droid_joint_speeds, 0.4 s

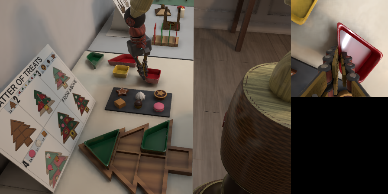R joints 13 43 18 91 -14 32 39, 595 -161 833, -9 -11 -99, -64 -76 14, 3. Torso joints 294. Camera 226 685 1481, 30 -70 -65, -92 -40 1

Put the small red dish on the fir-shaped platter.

[-0.28, -0.28, 0.03, 0.20, 0.21, 0.14, 0.82, 1.00, 0.000]
